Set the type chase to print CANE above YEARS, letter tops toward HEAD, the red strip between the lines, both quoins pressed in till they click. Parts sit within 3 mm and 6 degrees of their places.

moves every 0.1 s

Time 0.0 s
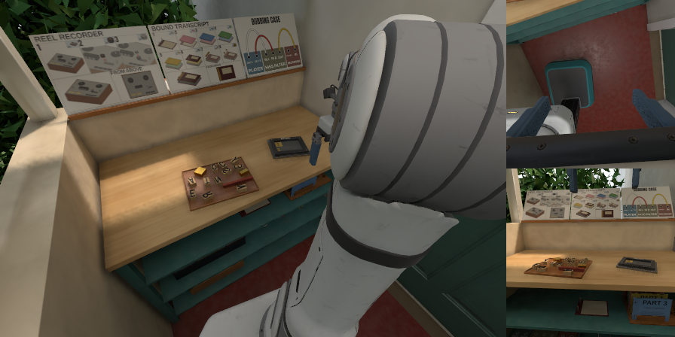C543 R555597364501600500594499534110e526517278

hold
R496500499
R490501498
R478502495
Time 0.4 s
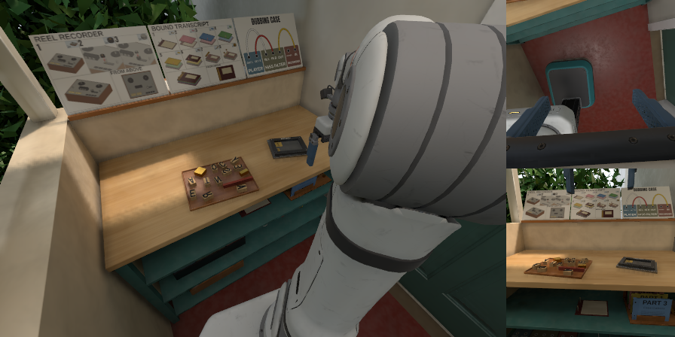C543 R552597363501600500594499534110e526517277

R465503493
R453505491500499500500
R446508489
R442510487500499501500
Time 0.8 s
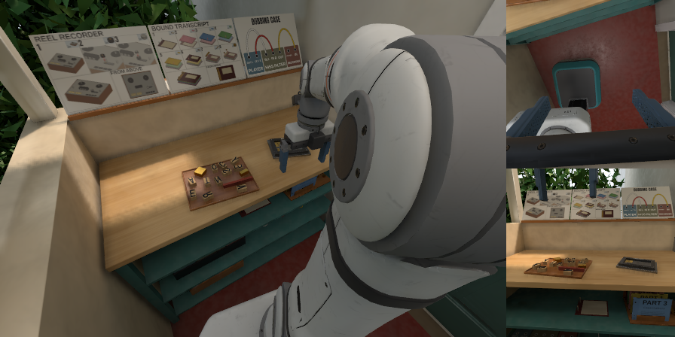C543 R532600359501600500594499535110e524517270

R441510487
R440511487
R440512488
R440512488500499501500
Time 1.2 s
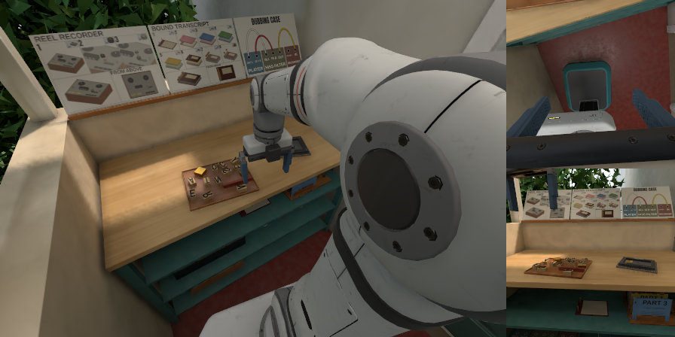C542 R506605354501600500594499535110e526517267

R441513488
R444513488
R450511490
R462508492499499502500
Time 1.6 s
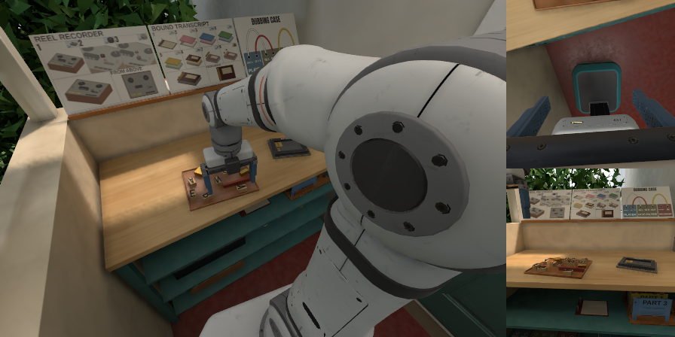C543 R486609349501600501593499536110e526517272

R475506495
R487503498
hold
R499500500500500500500
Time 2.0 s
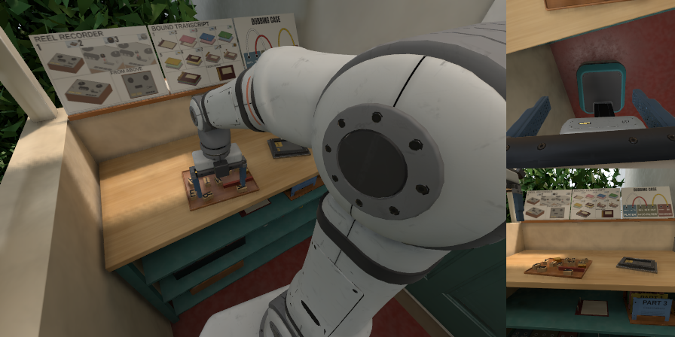C543 R479611348500600500593500537110e524517275

hold
hold
B503500500
B510500498
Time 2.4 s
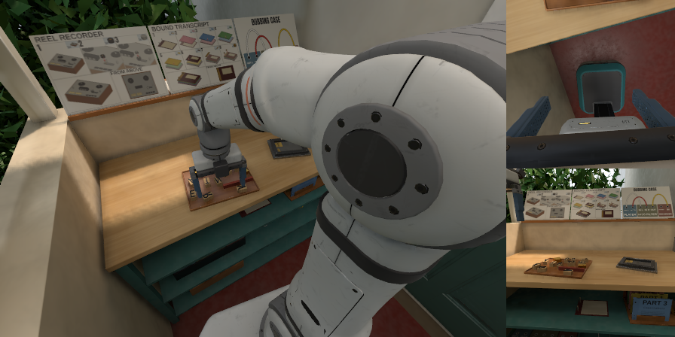C542 R479611348500600500593500537110e524517275

B520500497
B529500495
B537500492
B543499489
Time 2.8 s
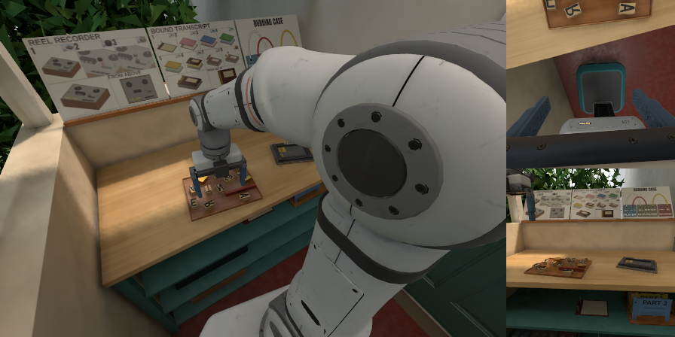C542 R479611348500600500593500537110e525517273

B547499488
B548499488
B546499489
B543499490
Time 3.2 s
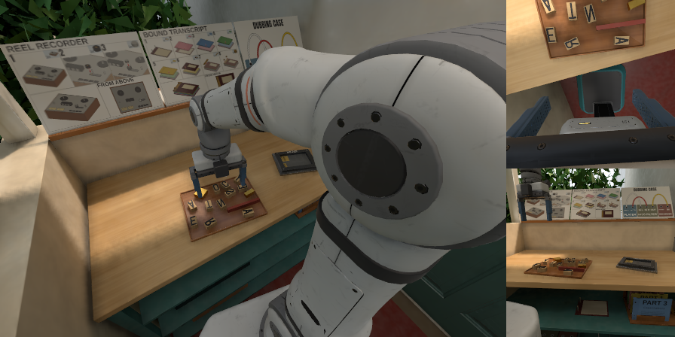C543 R479611348500600500593500537110e525517272

B537499491
B529498493
B519498496
B509498500
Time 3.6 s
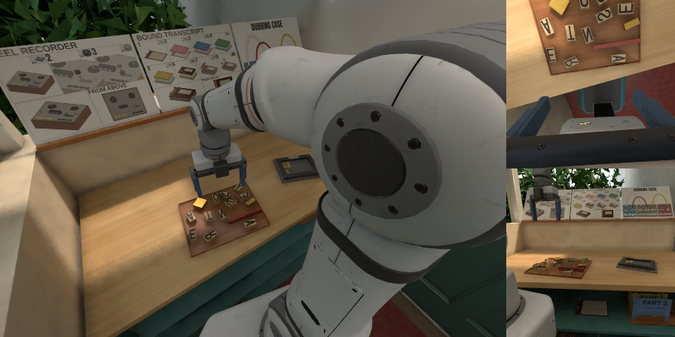C543 R479611348500600500593500537110e524517274

hold
hold
hold
R499502505500503500460 B500500500
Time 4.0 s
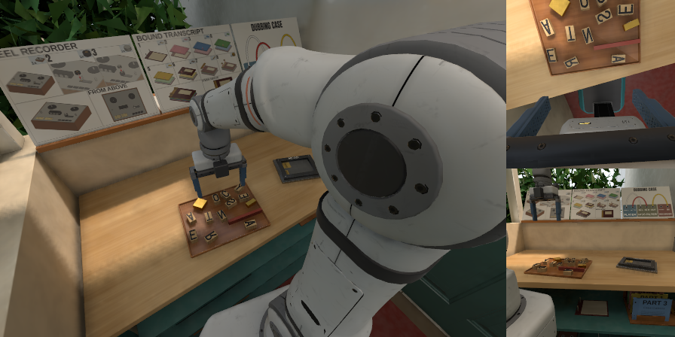C543 R479611348500600500593500536110e524517275

R499505510500507500460
R497513520500514500460
R495522529500521500500
R494533537500526500460
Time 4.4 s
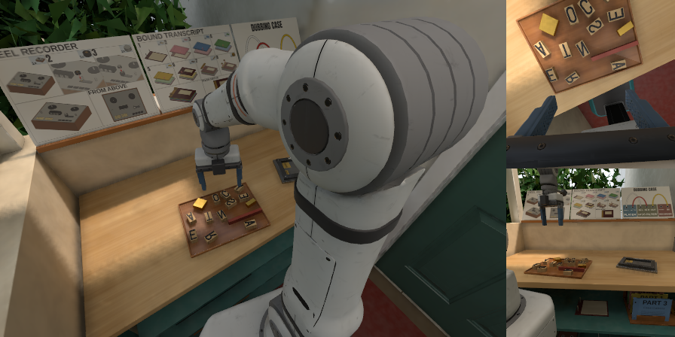C542 R477618358500600499599500513087e519518284

R494541541500529500460
R494546543501530500500
R494549544501531500500
R494553543501531500500
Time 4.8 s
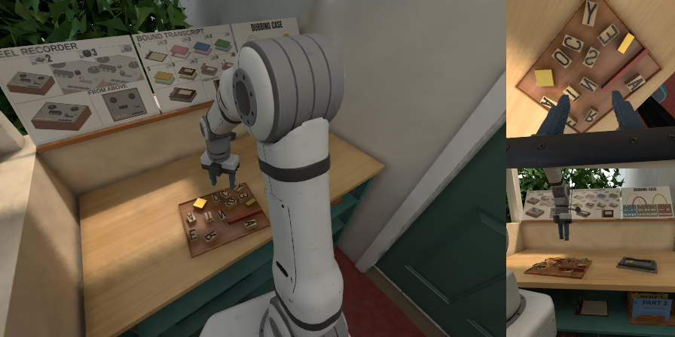C542 R475638376500600499595500468052e509524306

R494555542501530500500
R494552539501527500500
R495545533501524500500
R497533523501517500500
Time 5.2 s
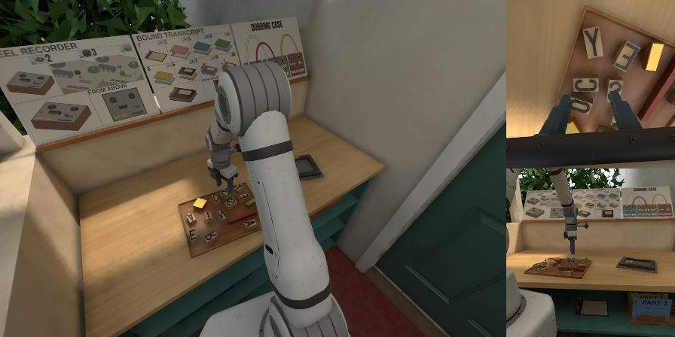C543 R472659391501600499576499435051e500536327

R498520514501510500500
R499508507501505501500
R499502502
R500500500500500500500
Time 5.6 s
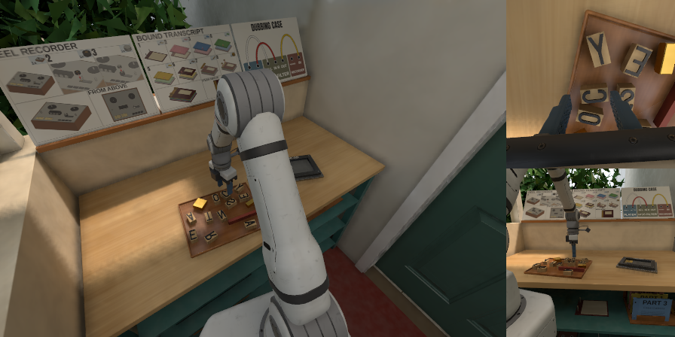C543 R472663394500600500571500430051e499540332

hold
hold
R501501499500499500500
R503503498500498500500
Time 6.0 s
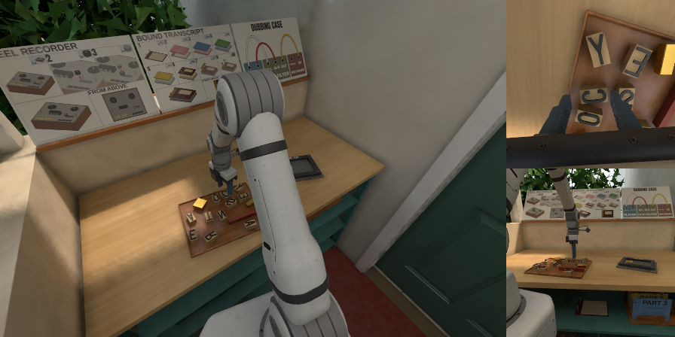C543 R472664394500600500572500431051e499541333

R502506499
R501507500
R500510500
R500511499
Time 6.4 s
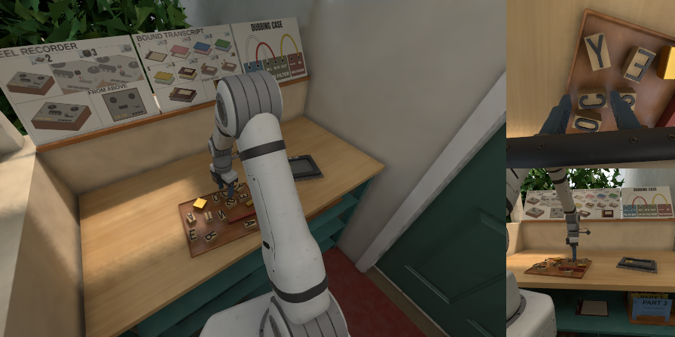C543 R472667394500600500573500431051e498542334

R500509500
R500505500
hold
hold
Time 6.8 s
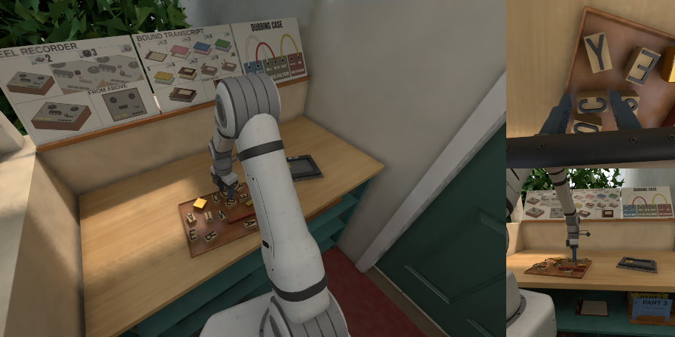C543 R472669394500600500573500431051e498543335

R500500500500500500483
hold
hold
hold
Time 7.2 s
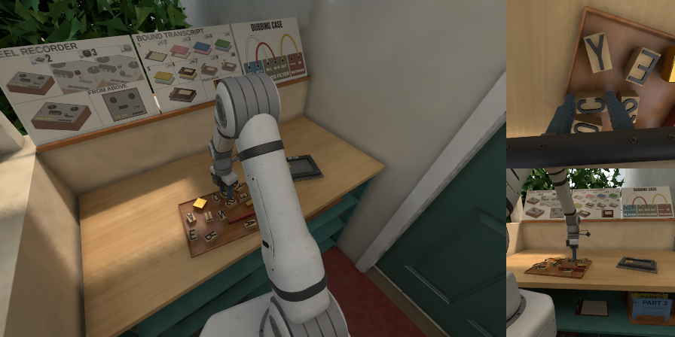C543 R472669394500600500573500431041e498543335

hold
hold
R500491500
R501482500500499500500
R506474503501495500500
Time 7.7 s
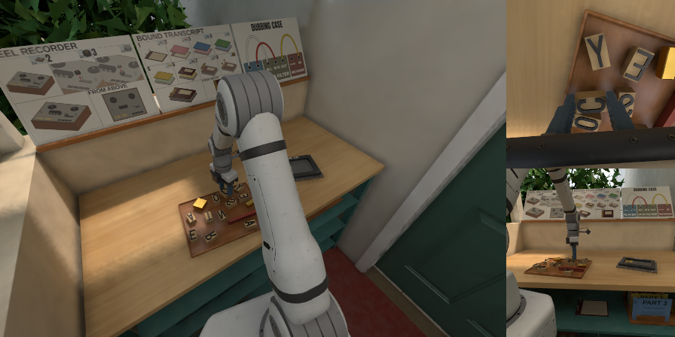C543 R473664394500600500574500433041e499541334

R512473507500490500500
R523478513500481500500
R535486518500472500500
R545493523500465500500
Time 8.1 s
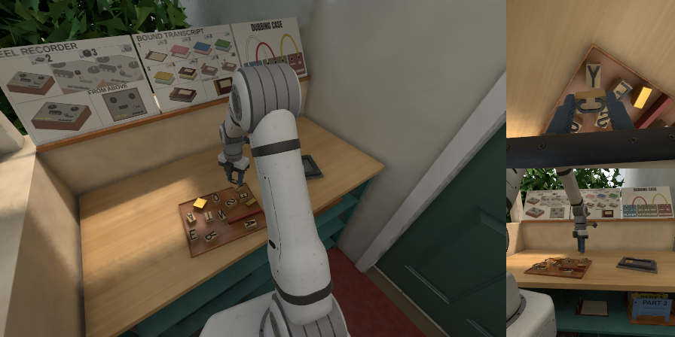C543 R485656400500600500592500460041e505538332

R550498527500461500500
R552500528500458499500
R552500528501458499500
R552500528501458500500
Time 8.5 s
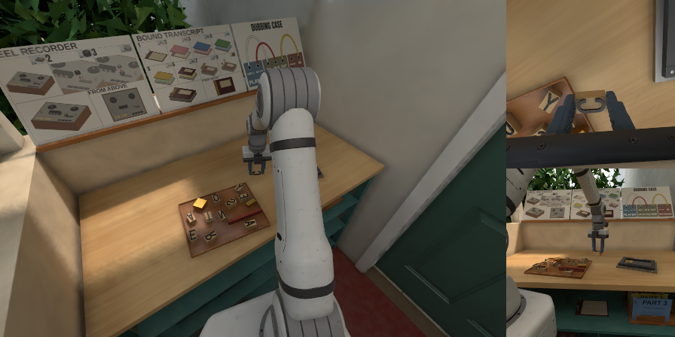C543 R507656412500600500598500520041e515541338

R553500528500458500500
R553500528500457499500
R552500527501457499500
R552500527501458500500
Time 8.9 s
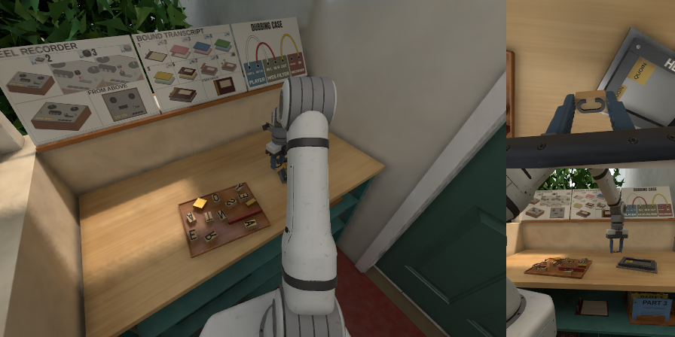C543 R529656424500600500567500574041e525547345

R552500528501458500500
R552502528501458499500
R551504527501458499500
R547507525501462500500
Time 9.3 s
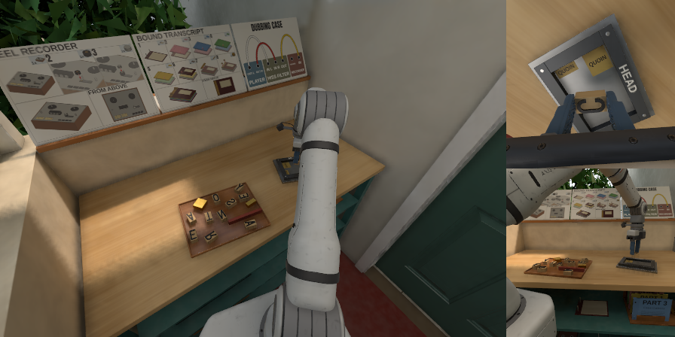C543 R552657436500600500511500599041e536557353

R540508521501468500500
R528507515501477499500
R517505509501485499500
R507503504500493500500
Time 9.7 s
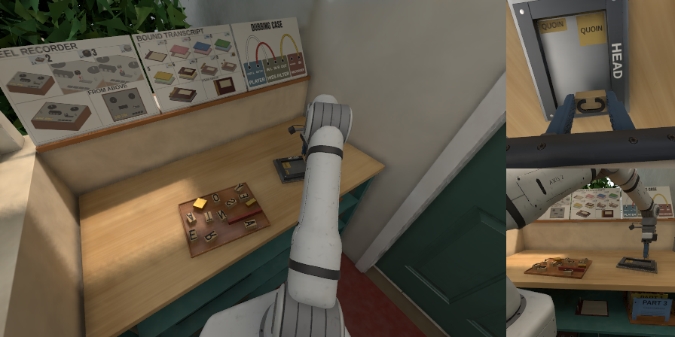C543 R562660442500600500481500598041e543566358

R502501501
hold
hold
hold
hold
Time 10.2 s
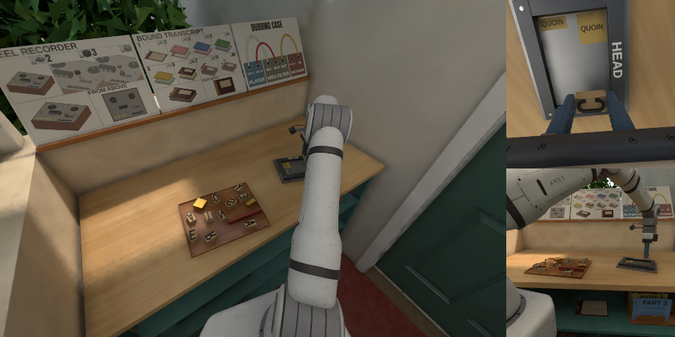C543 R563660442500600500481500598041e543567358

R503501505501499499500
R505502510501498499500
R504505508
R501507503
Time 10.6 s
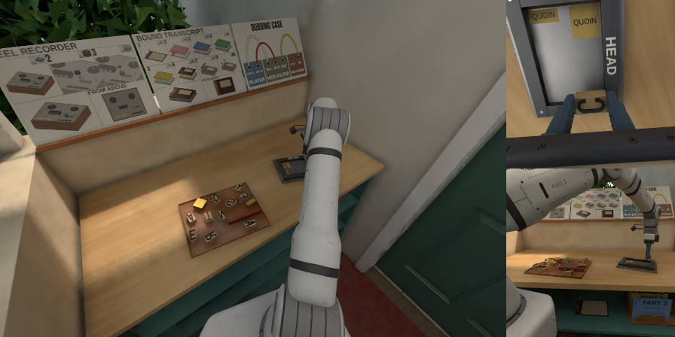C543 R564662445501600501479500598041e544570360

R500508500
R500510500
R500510502
R500507503
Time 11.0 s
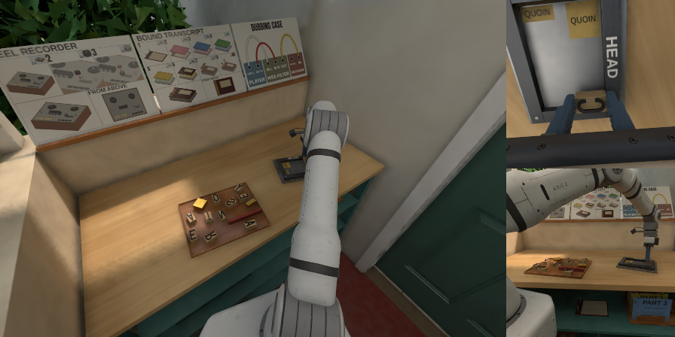C543 R564666445501600501479500598041e544572361

R501505502
R502504502
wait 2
R500500500500500500500
hold
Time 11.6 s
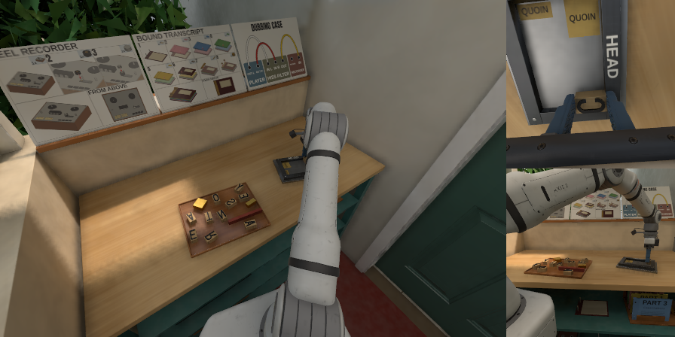C543 R564667446501600500479500598041e545573362

hold
hold
R500500500500500500510
R500500500500500500506
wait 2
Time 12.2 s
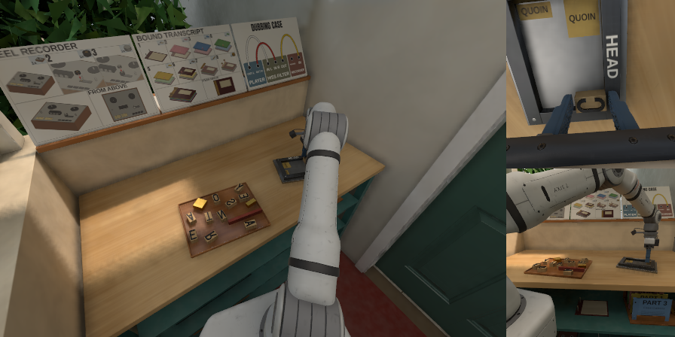C543 R564667446501600500479500598047e545573362

hold
hold
R500491501501500500500
R500482500
R497478495500502500500
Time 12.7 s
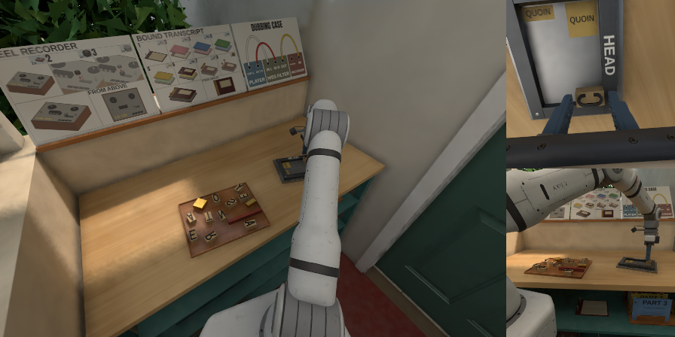C543 R564663446501600501479499598047e544571361

R491480488500506500507
R482485477500511500500
R474489466500516500500
R467494456499520500500
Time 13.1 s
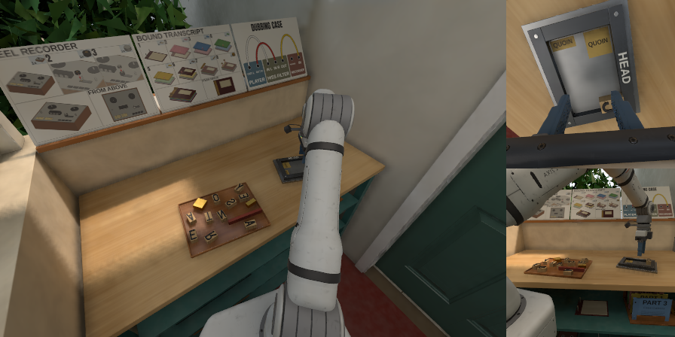C543 R555656434501600501498499600054e540559354

R463498451499523500500
R462499449500524500500
R461499449500524501500
R461499449499524501500
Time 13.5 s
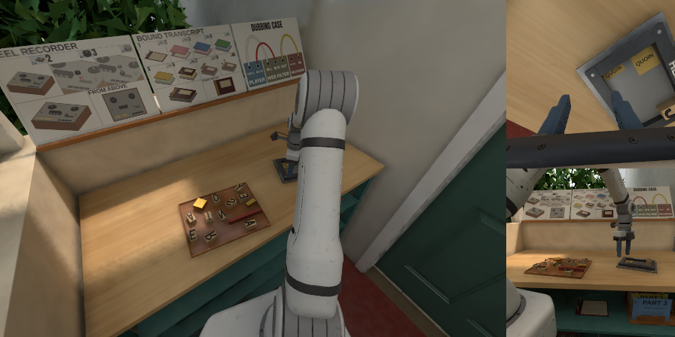C542 R541656415501600501529498596054e532543340

R462500449499524501500
R461500449499524501500
R461500449499524501500
R461500449499524500500
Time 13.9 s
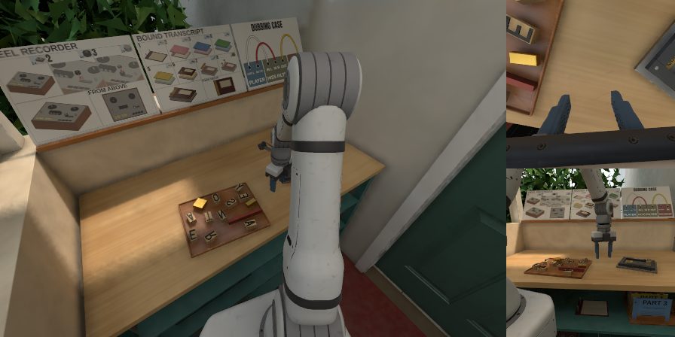C542 R524656393500600501561499579054e524532327

R461500449499524500500
R461502449499524501500
R462506451500523501500
R466510455500521501500
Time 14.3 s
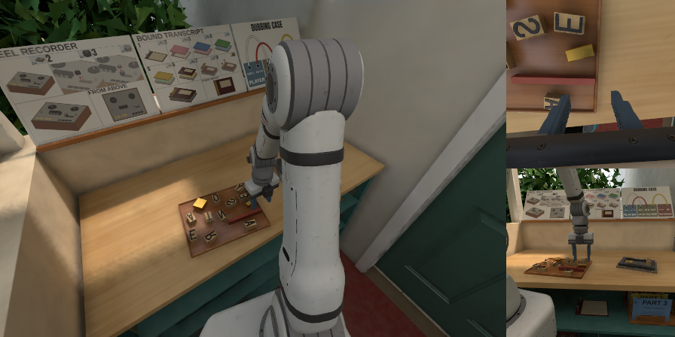C542 R506658369501600501587499550054e517526314

R470513461499519501500
R479512473499513501500
R487509484499508500500
R494504493
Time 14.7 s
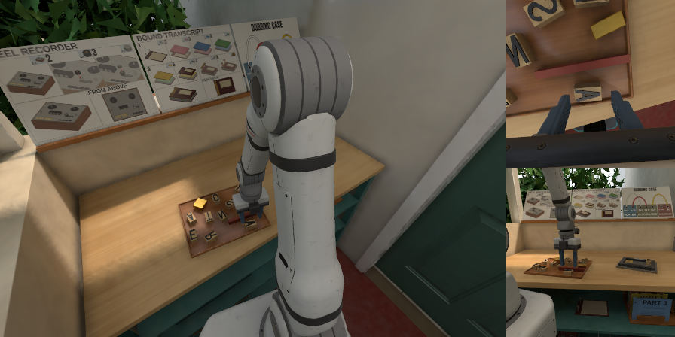C543 R498663358501600500594499534054e513525311

hold
R500500500500500501500
hold
hold
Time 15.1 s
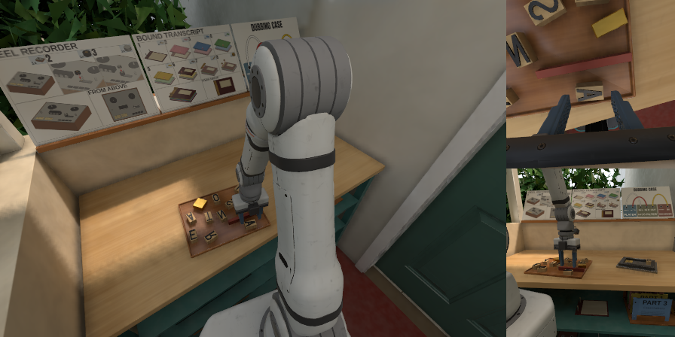C543 R498663358500600500594500534054e513525311

R499505500
R499510499
R499513499
R500512500
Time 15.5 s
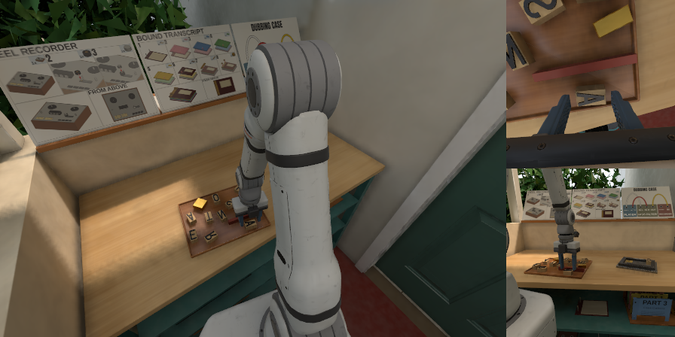C543 R498667358500600500594500534054e512527314

R500509500
R500505500
R500502500
hold
R500500500500500500481
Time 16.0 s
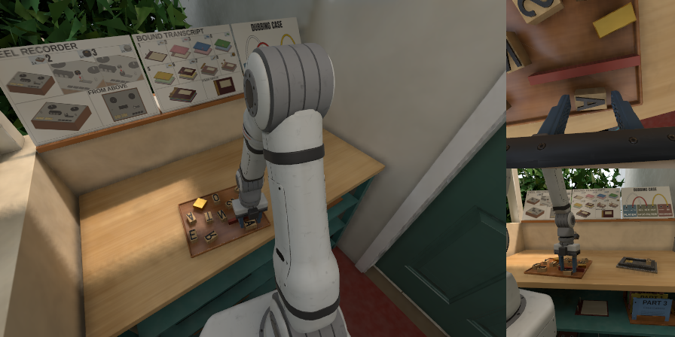C543 R498669358500600500594500534054e511528317

hold
hold
hold
hold
